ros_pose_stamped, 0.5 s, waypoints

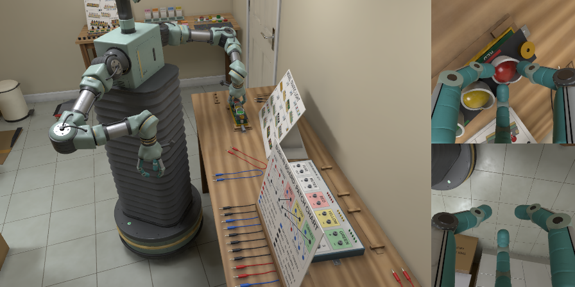R 303 -384 107, -2 -2 -100, 29 -96 1, 35, tips 0 -25 147, 22 13 147, -22 13 147. L 412 327 80, -19 40 -90, -38 81 44, 31, tips 0 28 145, 18 -11 146, -19 -11 146. Base. Camera 973 -1276 1016, -33 74 -58, 93 37 -4
right_pose: {position: {x: 0.3026, y: -0.3842, z: 0.1071}, orientation: {x: 0.989, y: 0.145, z: -0.010, w: 0.008}}
right_gripper: {position: 0.0353}
right_thumb: {thumb_x: 0.0000, thumb_y: -0.0254, thumb_z: 0.1470}
right_index: {index_x: 0.0218, index_y: 0.0134, index_z: 0.1468}
right_middle: {middle_x: -0.0223, middle_y: 0.0131, middle_z: 0.1469}
left_pose: {position: {x: 0.4117, y: 0.3271, z: 0.0798}, orientation: {x: 0.211, y: -0.951, z: -0.223, w: 0.050}}
left_gripper: {position: 0.0311}
left_thumb: {thumb_x: 0.0000, thumb_y: 0.0282, thumb_z: 0.1452}
left_index: {index_x: 0.0176, index_y: -0.0107, index_z: 0.1460}
left_middle: {middle_x: -0.0186, middle_y: -0.0114, middle_z: 0.1464}
base: {forward: 0.0000, left: 0.0000, turn_left: 0.000}

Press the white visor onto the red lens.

right_pose: {position: {x: 0.3027, y: -0.3844, z: 0.1071}, orientation: {x: 0.989, y: 0.146, z: -0.010, w: 0.008}}
right_gripper: {position: 0.0351}
right_index: {index_x: 0.0220, index_y: 0.0133, index_z: 0.1470}
right_middle: {middle_x: -0.0223, middle_y: 0.0132, middle_z: 0.1470}
left_pose: {position: {x: 0.4107, y: 0.3273, z: 0.0980}, orientation: {x: 0.202, y: -0.952, z: -0.223, w: 0.048}}
left_gripper: {position: 0.0304}
left_thumb: {thumb_x: 0.0000, thumb_y: 0.0292, thumb_z: 0.1457}
left_index: {index_x: 0.0179, index_y: -0.0100, index_z: 0.1462}
left_middle: {middle_x: -0.0167, middle_y: -0.0115, middle_z: 0.1463}
